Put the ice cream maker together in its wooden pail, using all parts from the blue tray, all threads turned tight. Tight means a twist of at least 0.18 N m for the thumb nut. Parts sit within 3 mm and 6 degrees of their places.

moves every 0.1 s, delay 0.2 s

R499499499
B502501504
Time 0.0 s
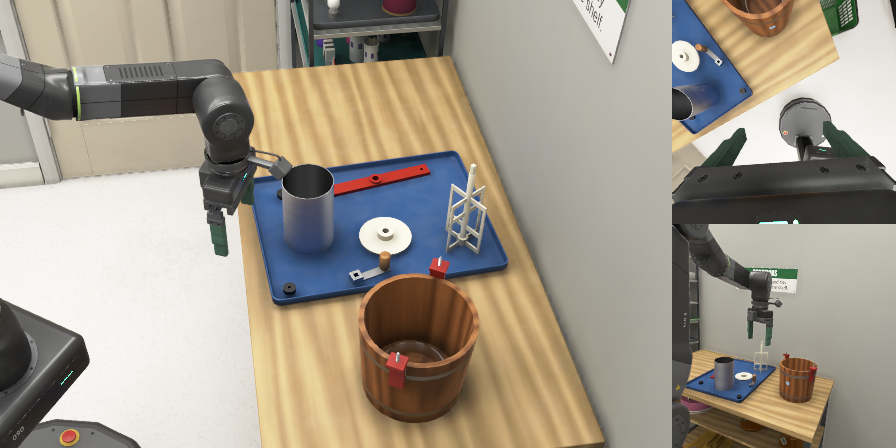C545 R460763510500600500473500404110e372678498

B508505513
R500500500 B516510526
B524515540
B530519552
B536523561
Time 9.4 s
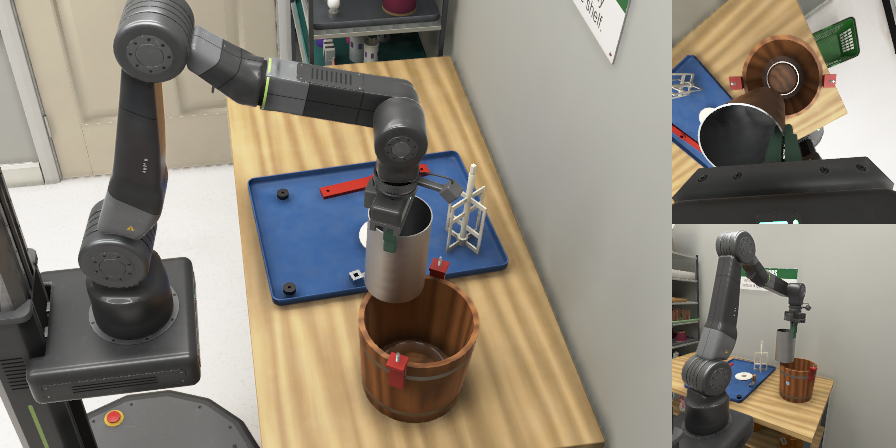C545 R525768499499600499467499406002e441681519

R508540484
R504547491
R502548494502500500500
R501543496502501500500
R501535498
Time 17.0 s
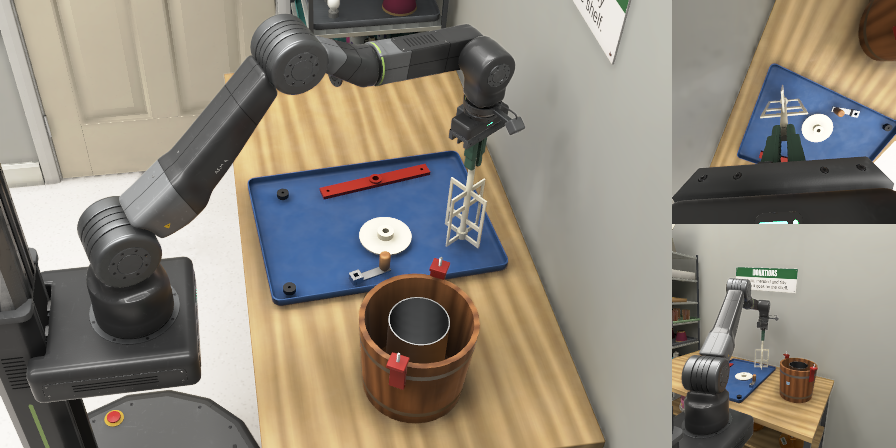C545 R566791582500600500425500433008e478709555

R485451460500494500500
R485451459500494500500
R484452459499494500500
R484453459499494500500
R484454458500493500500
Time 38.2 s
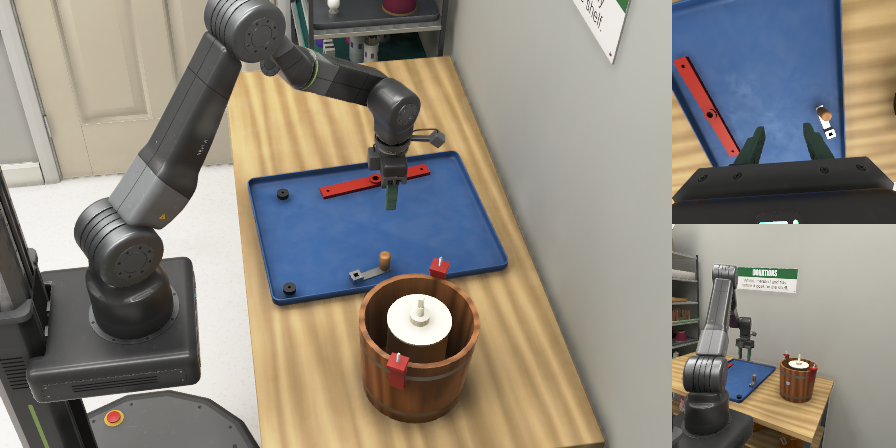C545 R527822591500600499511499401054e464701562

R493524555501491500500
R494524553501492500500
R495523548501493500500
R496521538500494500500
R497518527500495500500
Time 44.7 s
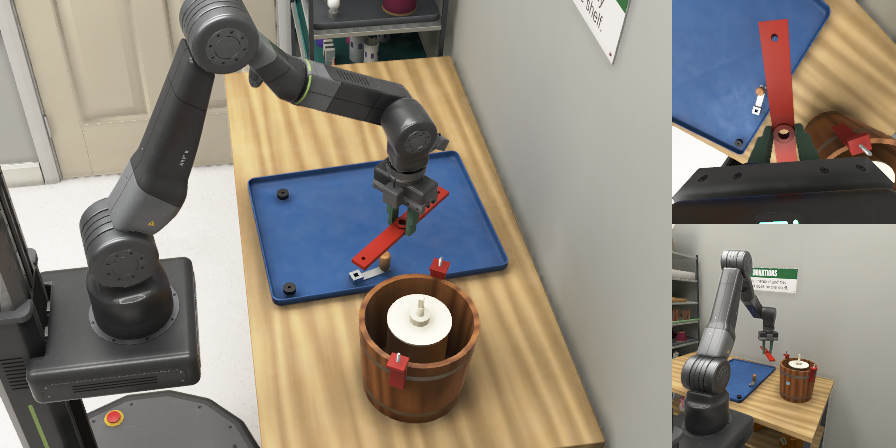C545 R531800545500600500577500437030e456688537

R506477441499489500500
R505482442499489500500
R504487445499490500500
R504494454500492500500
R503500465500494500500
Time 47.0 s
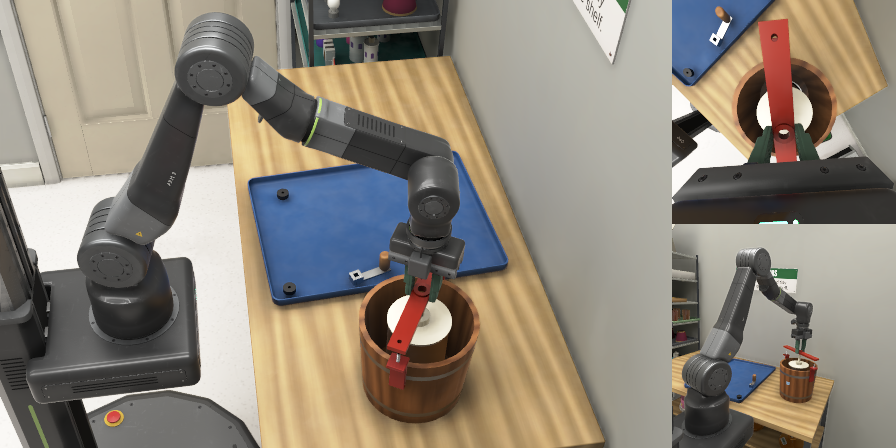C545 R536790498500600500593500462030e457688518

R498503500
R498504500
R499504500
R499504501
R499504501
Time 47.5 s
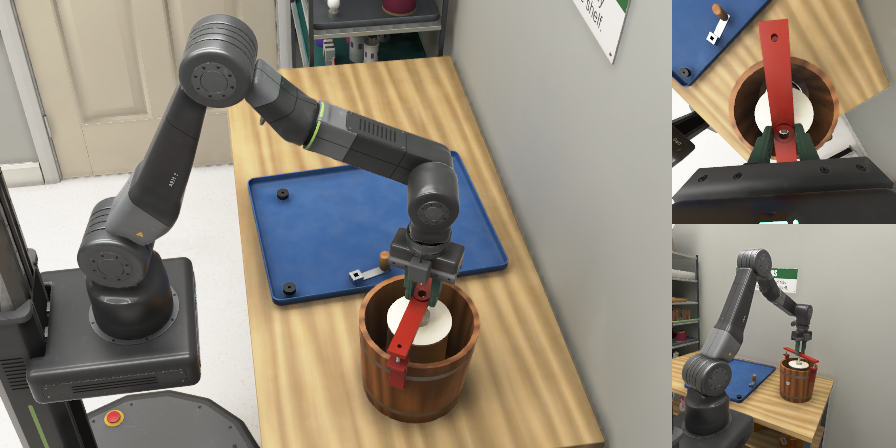C545 R536793497500600500593500462030e458688518

R499504500
R499504500
R499504500
R499504500
R499503500
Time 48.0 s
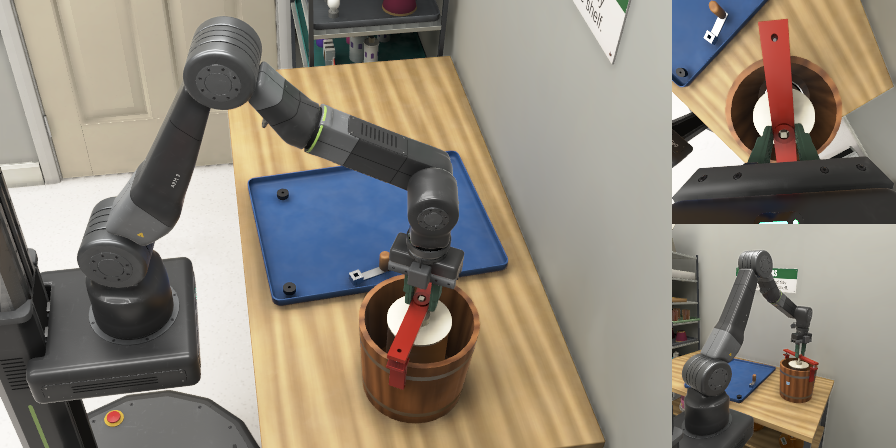C545 R536796497500600500593500462030e460689518

R499503501
R499504501
R499504501
R499504500
R499503500
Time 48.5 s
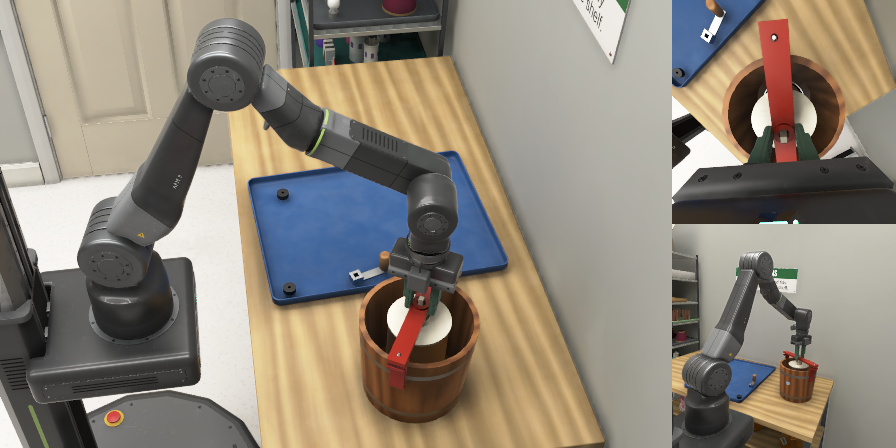C545 R536799498500600500593500462030e461690518

R499502500
hold
R498500501
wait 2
R499501500500500500518
hold
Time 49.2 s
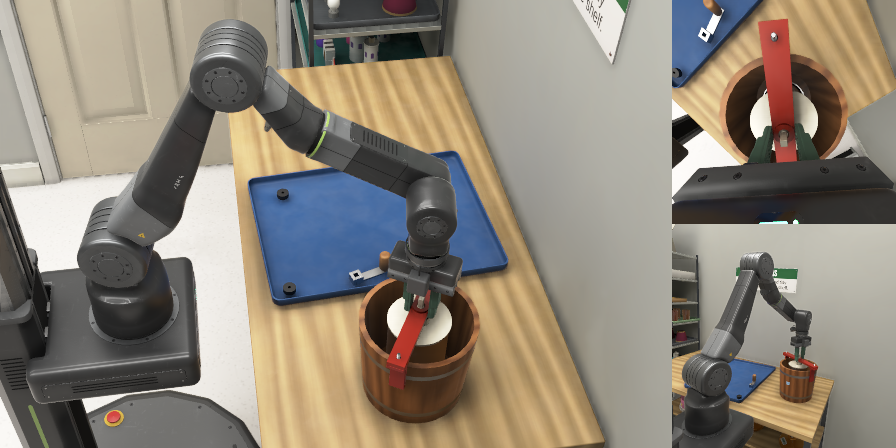C545 R536800498500600500593500462030e462690518

hold
hold
hold
hold
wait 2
R498496501
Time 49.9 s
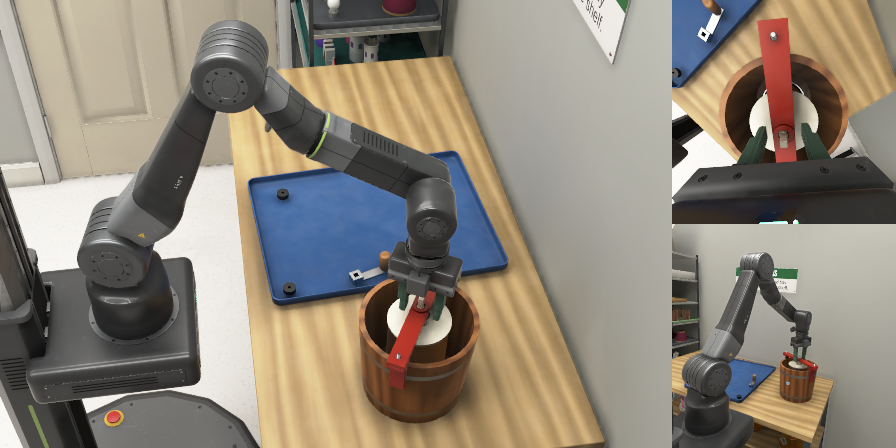C545 R536801498500600500593500462048e462690518

R499492501
R499485501
R498475501
R494470504500499500500
R490474508500497500500
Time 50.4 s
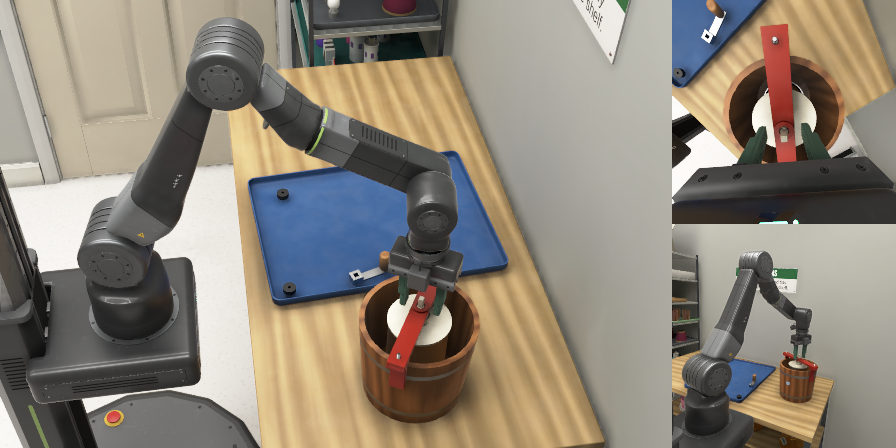C545 R536797498500600500593500462048e460689518

R485484513500496500497
R479494519500494500500
R471503525500492500500
R464511532500490500500
R460519535500488500496
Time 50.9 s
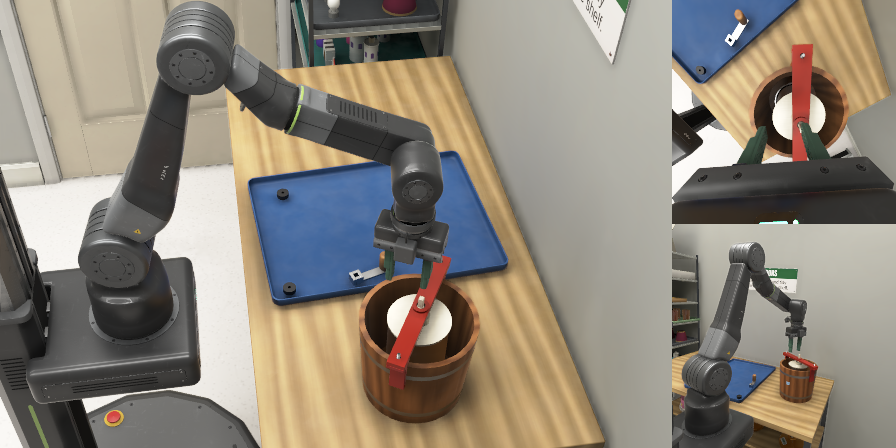C545 R527788506500600500596500471045e448683522

R460527536500488500500
R461534534500489500500
R463537533501489500500
R464539532501490501497
R465541531500490501500
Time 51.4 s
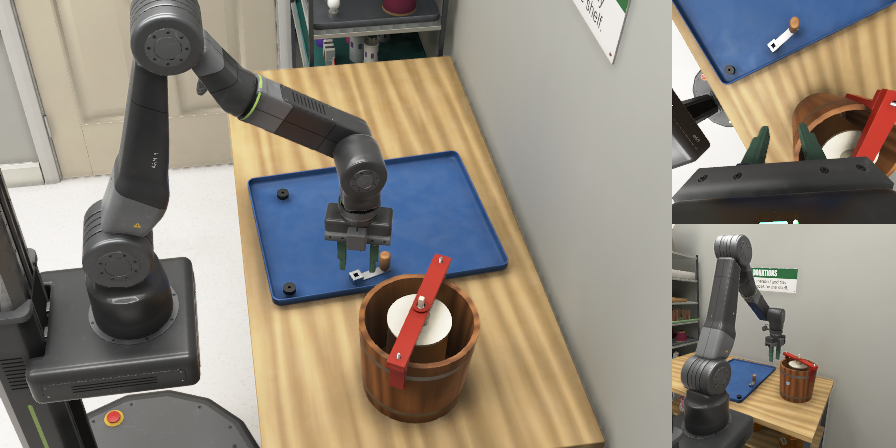C545 R506804525501600500600499492041e440681528

R466542530500490500500
R466542530501490500500
R467542529501491500497
R469541527500491500500
R473538524500492500500
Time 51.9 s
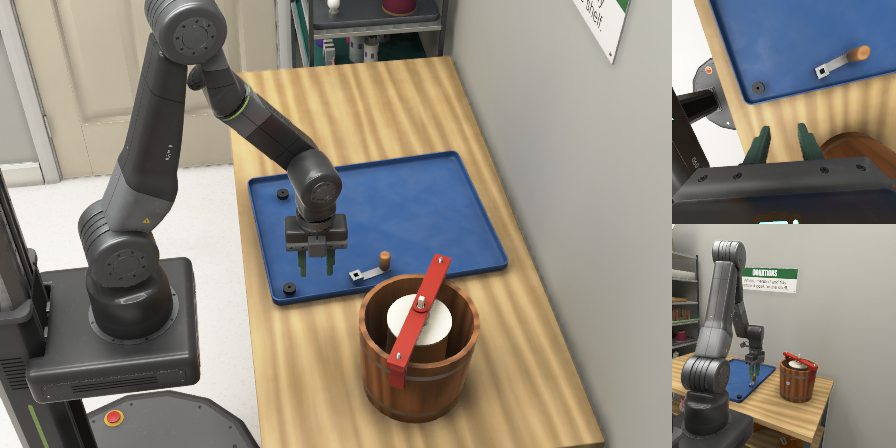C545 R488827541500600500599500511035e447685540

R478532519501494500500
R485525513501496500500
R491517507501497500500
R496510503
R498503500
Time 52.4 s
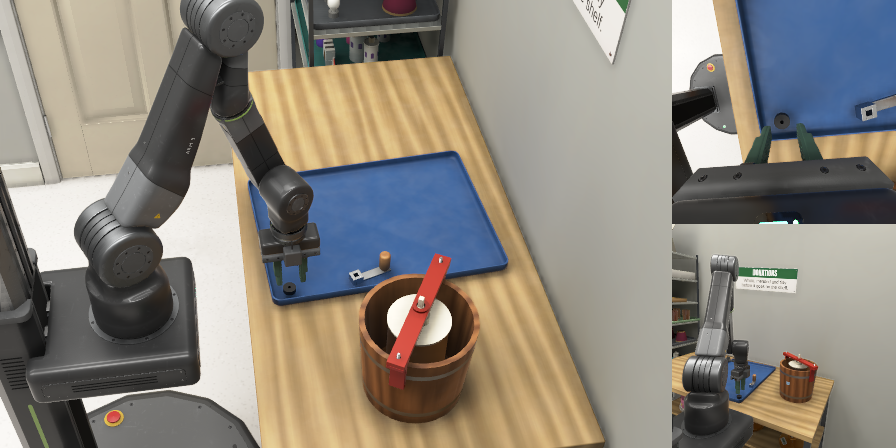C545 R478843550500600500598500521035e457694556

hold
hold
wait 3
R500500499
hold
R500500499
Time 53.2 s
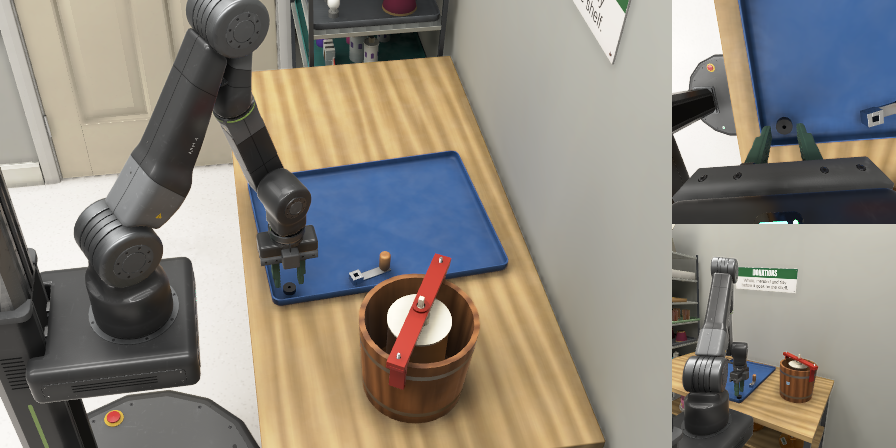C545 R478844551500600500598500521035e458695556

R500500499
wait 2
R499501499
R499503499
R499504500
R500504500
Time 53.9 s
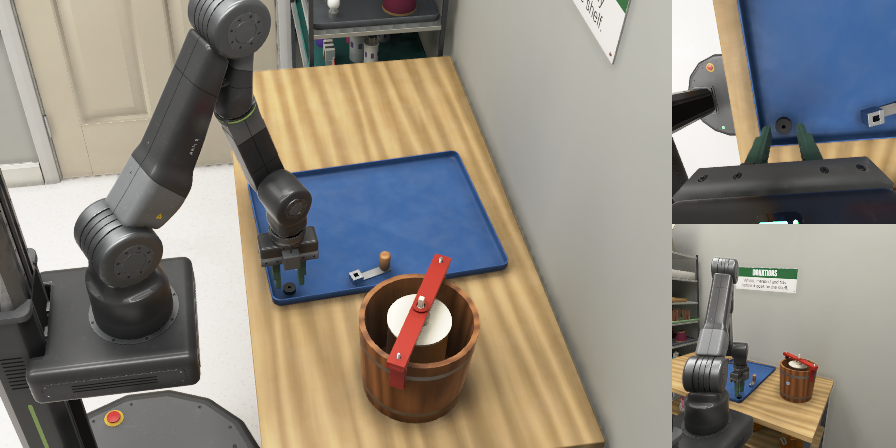C545 R478844550500600500598500521035e459695557

R500504500
R500505499
R499505499
R499504499
R499504500
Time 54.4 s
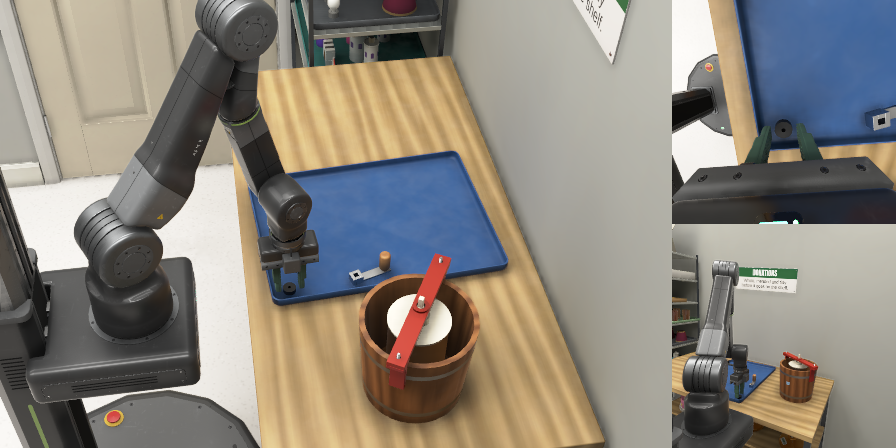C545 R478847550500600500598500521035e461697558

R500505500
R500504500
R499503499
R499502499
hold
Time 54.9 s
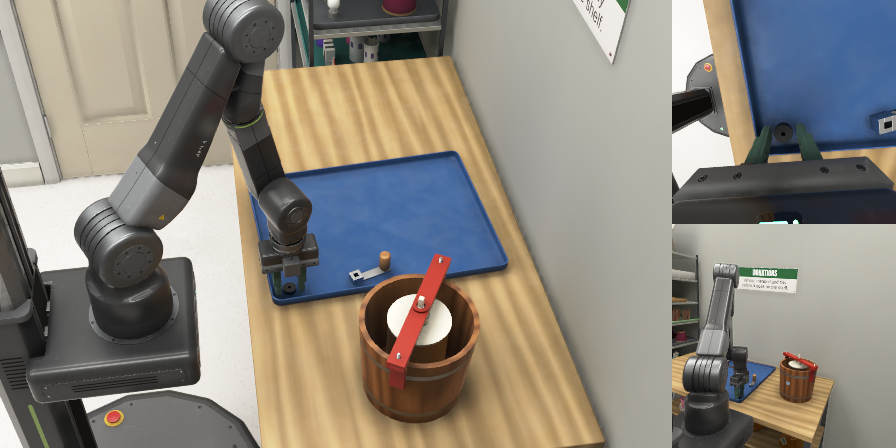C545 R478849551500600500598500521035e463700560

hold
R500499500500500500465
hold
R499500499
R499500499
hold
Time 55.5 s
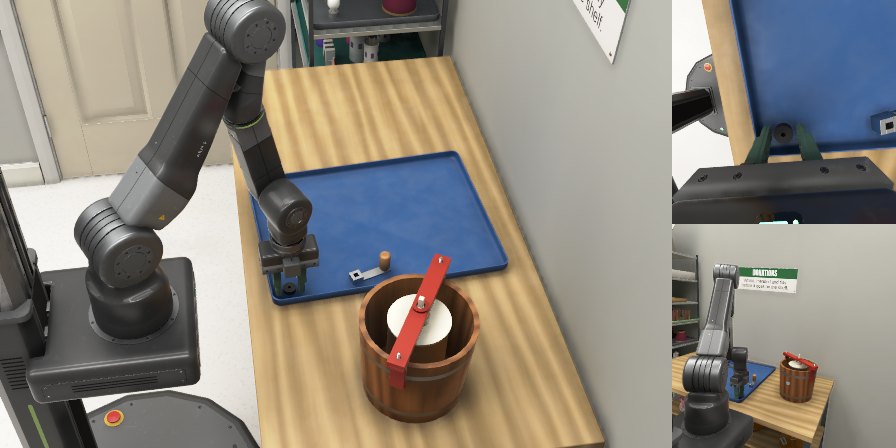C545 R478850551500600500598500521035e464700560

hold
hold
hold
R500494499
R501488499
R504478497500497500500
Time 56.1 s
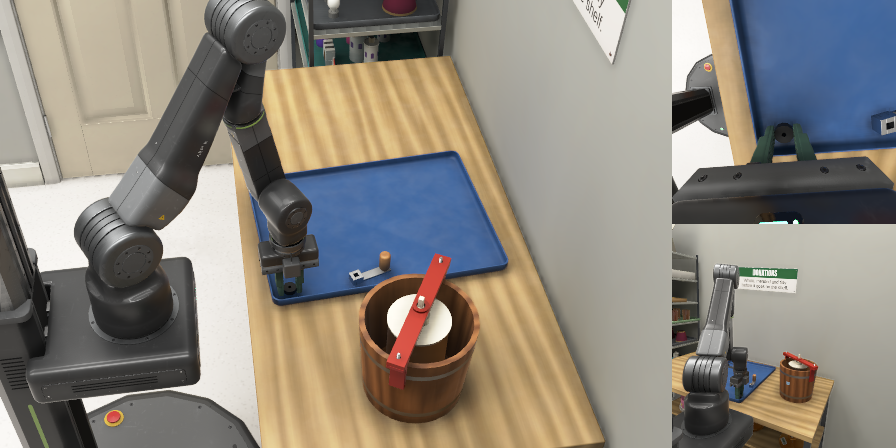C545 R478849550500600500598500521026e463699560

R510469495500494500500
R521462491500489500500
R532460487500483500500
R540459484500479500500
R545460483500476500500
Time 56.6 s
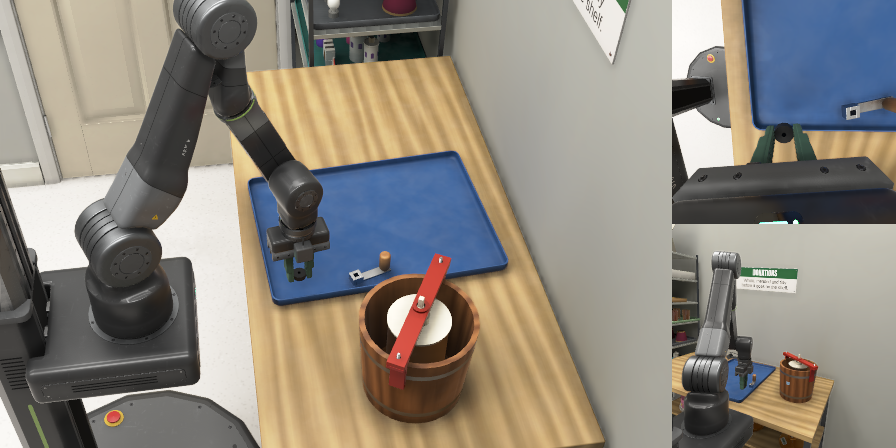C545 R485834548500600500594500534026e454690550

R546461482499475499500
R546461482499475499500
R546460482500475500500
R547460481500475500500
R547461481500475500500
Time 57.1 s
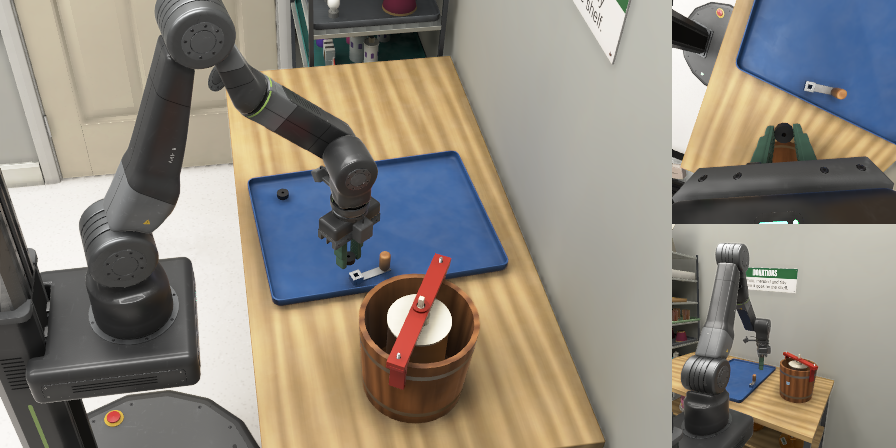C545 R509813538500600500570500571026e448685536

R546462482500475499500
R545465483500476499500
R542469483500477500500
R537475485500480500500
R530482488500483499500
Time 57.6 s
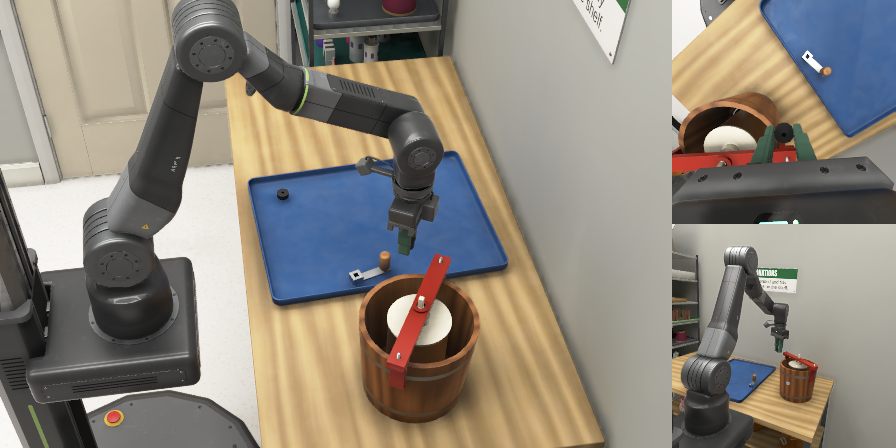C545 R534793529500600500532500595026e454686530

R520489492500488499500
R511494495500493500500
R504497498
hold
hold
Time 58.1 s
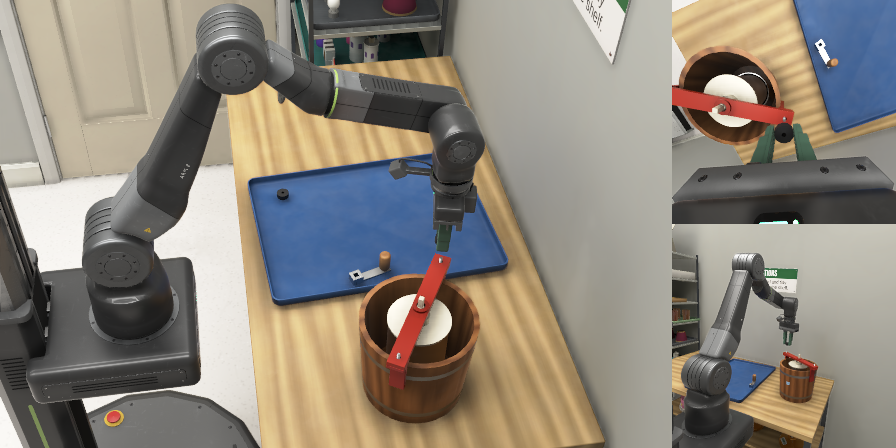C545 R547786524500600500509500600026e462690528

hold
hold
hold
R499499501
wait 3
R499504500
R499510499500499500500
R499516499
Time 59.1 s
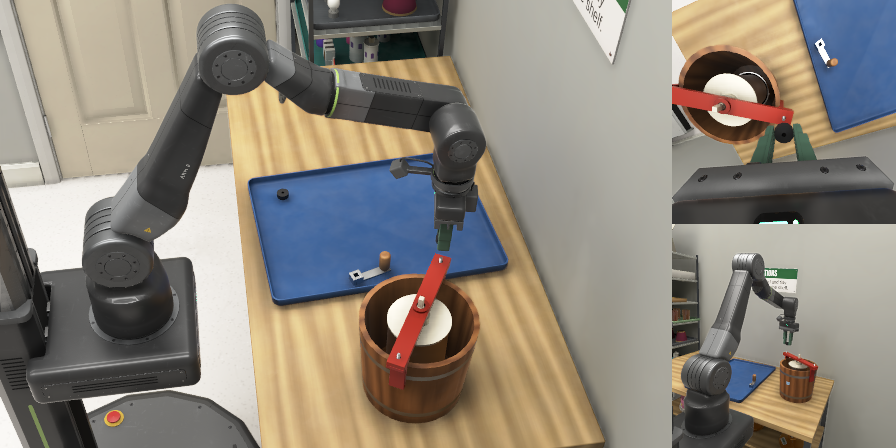C545 R547786524500600500509500600026e462690529

R499519500500499499500
R499516500
R498511500
R499507500
R499505500
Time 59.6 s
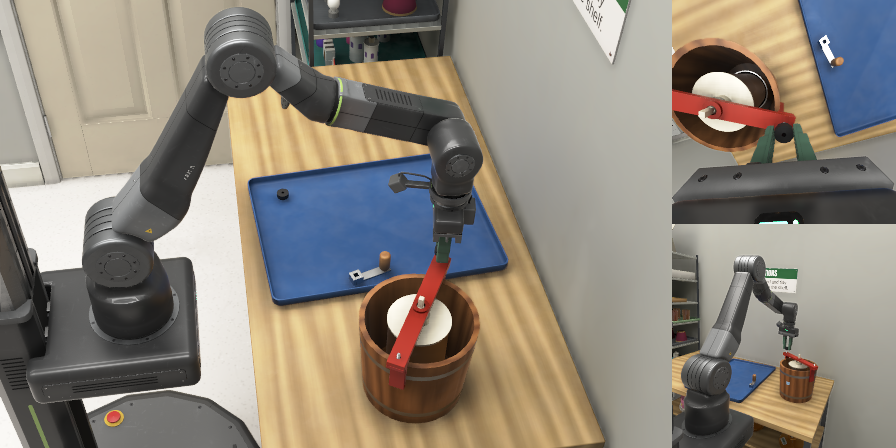C545 R547794524500600500507500600026e465692529

R499504500
R499503500
R499502500
hold
hold
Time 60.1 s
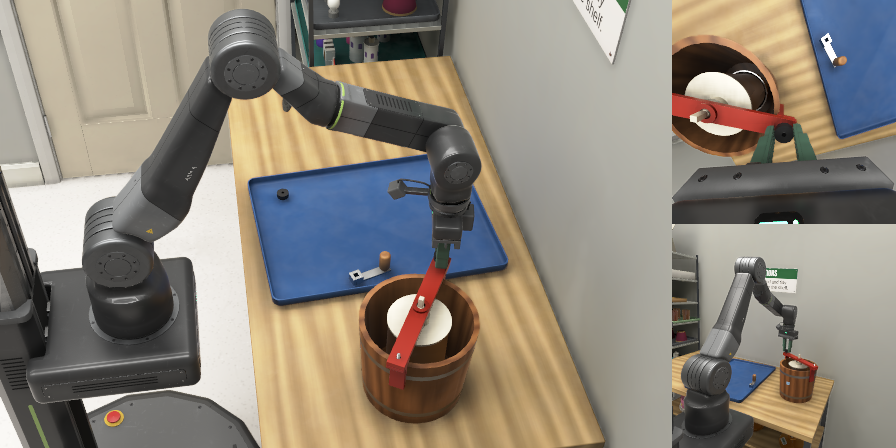C545 R547797524500600500507500600026e466693529

R499502500500525500500
R499502500500550500500
R499502500500560500500
R499502500500561500500
R499502500500561500500
R499502500500558500500
